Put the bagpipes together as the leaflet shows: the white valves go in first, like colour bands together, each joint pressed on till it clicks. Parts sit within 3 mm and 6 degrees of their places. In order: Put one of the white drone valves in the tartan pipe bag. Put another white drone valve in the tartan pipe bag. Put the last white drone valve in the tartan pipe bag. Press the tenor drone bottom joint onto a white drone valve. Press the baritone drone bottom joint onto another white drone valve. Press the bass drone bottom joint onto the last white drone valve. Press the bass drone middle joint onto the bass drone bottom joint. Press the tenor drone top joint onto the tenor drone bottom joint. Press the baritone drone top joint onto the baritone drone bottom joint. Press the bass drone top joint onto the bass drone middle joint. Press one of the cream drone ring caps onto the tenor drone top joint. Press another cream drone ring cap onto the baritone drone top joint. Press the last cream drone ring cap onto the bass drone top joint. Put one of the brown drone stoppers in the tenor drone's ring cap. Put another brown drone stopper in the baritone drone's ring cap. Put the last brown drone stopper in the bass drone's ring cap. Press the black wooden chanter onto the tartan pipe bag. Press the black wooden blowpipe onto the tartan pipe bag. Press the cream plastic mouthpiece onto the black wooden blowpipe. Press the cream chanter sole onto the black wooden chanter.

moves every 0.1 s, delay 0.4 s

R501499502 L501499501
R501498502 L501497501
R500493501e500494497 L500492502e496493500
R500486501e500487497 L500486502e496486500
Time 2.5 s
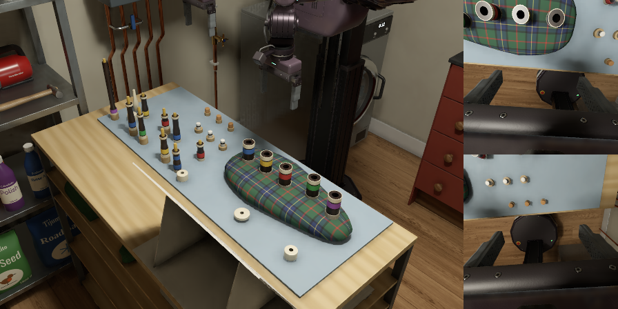C537 R476642601500600500436500577110e482568675 L534664528500600500436500577110e607585534

R501480502e500482497 L500480502e496481500
R501476502e501479497 L501475502e496479501
R501474502e502478497 L501473501e496478501
R501477502e501480497 L501477501e496479501
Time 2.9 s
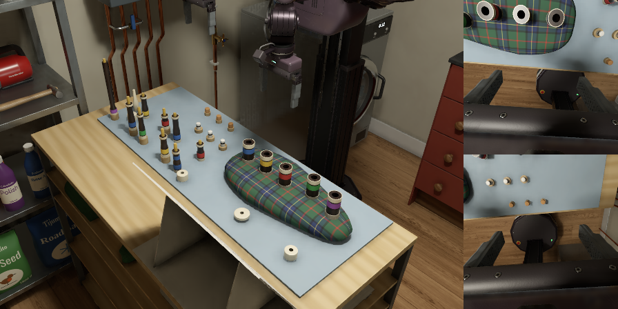C537 R476638600500600500436500577110e482564675 L534660528500600500436500577110e607582534

R500479501e500481497 L500479501e496480500
R500480501e500481497 L500480502e496480500
R500480501e500481497 L500480502e496480500
R501478502e501480497 L501478502e496480500
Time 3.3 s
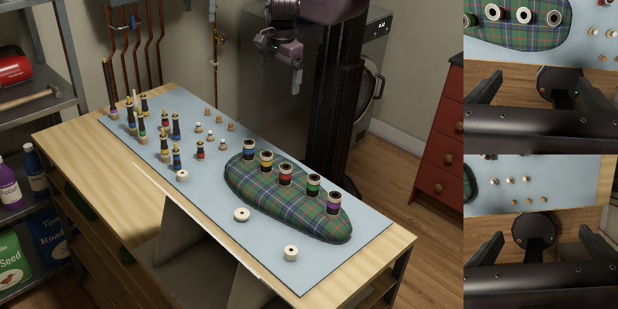C537 R476628601500600500436500577110e482555675 L534650528500600500436500577110e607572535

R501478502e500480497 L501478501e496480500
R501479502e500480497 L501479501e496480500
R501479502e500480497 L501479502e496479500
R500479502e500480497 L500478502e496479500
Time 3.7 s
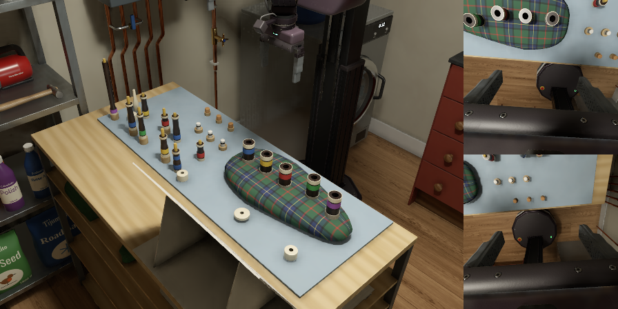C537 R476619601500600500436500577110e482546675 L534641528500600500436500577110e607563535

R500481501e500481497 L500479501e496480500
R500485501e499483497 L501485501e496482500
R501491502e498489497 L501491502e496488500
hold
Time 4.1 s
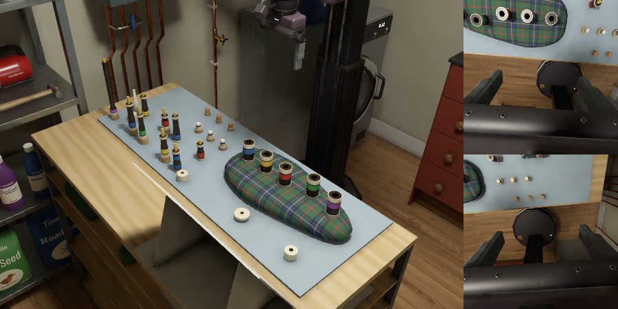C537 R476609601500600500436500577110e482537675 L534632528500600500436500577110e607554535

hold
hold
hold
hold
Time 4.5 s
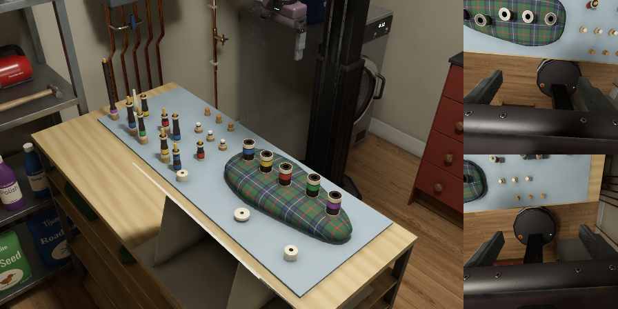C537 R476605601500600500436500577110e482531675 L534627528500600500436500577110e607549534

B501502501
B504509504
B508519509
L502501497 B511529515
B515538519
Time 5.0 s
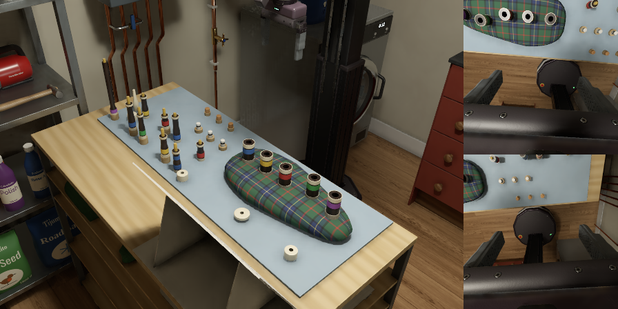C537 R476605601500600500436500577110e482531675 L534627528500600500436500577110e607549534

B518546523
B520551525
B521554527
B521554527
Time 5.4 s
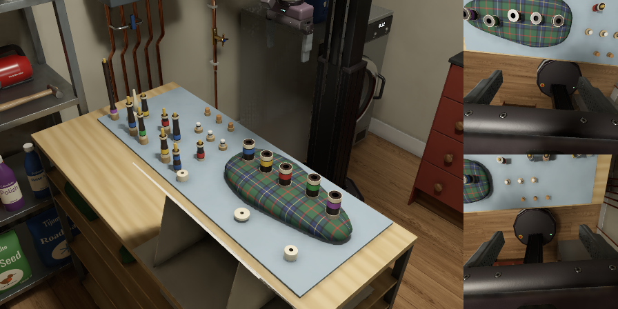C537 R480605589500600500433501575110e485531658 L540627518500600500433501575110e616549523

B521554527
B520551525
B518545523
B515538519
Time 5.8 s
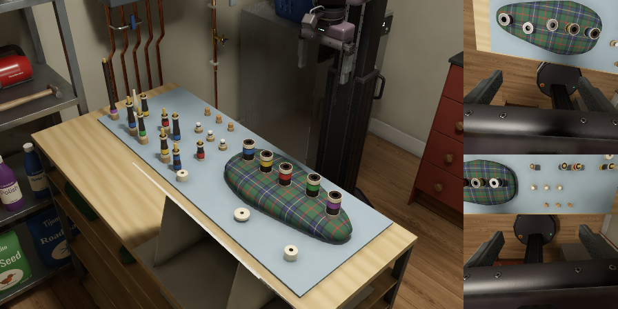C537 R496606555500600500428500569110e494531626 L561628489500600500428500569110e635549502

B512530515
B508520510
B504509505
hold
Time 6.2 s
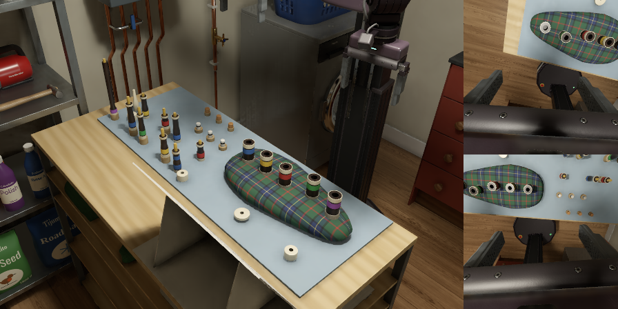C537 R512605526500600501423499563110e503531599 L581628466500600501423499563110e653549485

hold
hold
hold
hold
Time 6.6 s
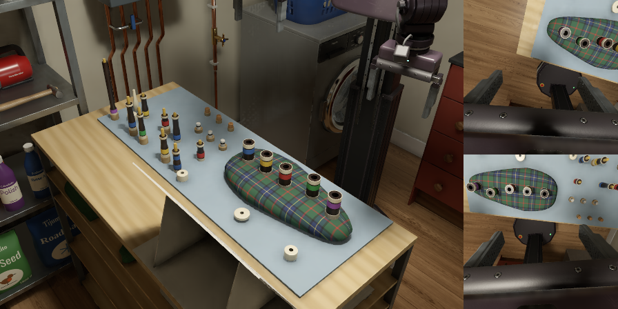C537 R517605517500600501421499561110e506531593 L589628458500600500421500561110e658549481

hold
hold
hold
hold
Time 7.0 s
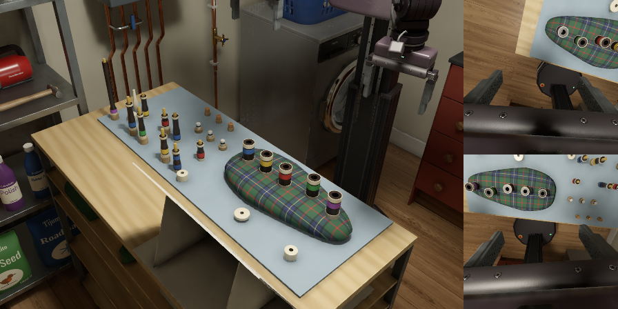C537 R516605519500600500421500562110e506531592 L588627460500600500421500562110e658549481

R500507506e500500500 L496501497499501501500e493497500
R501516508e499499504 L494507488497501502500
R499528510e497500505 L494520479494503504500
R496539511e492508504 L494532473492505506500
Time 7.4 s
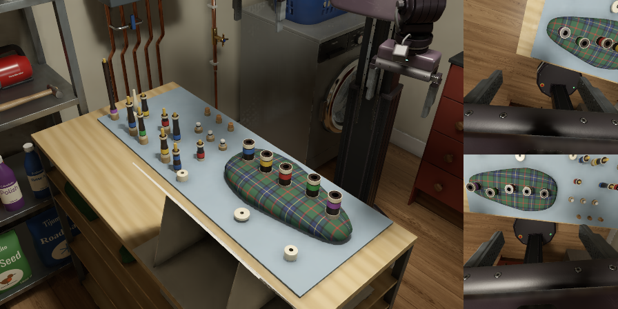C537 R517605518500600500421500561110e506531592 L588628459500600500421500561110e658549481

R494546511499499500500 L493538467490506509500
R492549511498498501460 L491539464488507511500
R491549512498497501460 L492537467489506510500
R491548514497497501460 L493532471491505509500
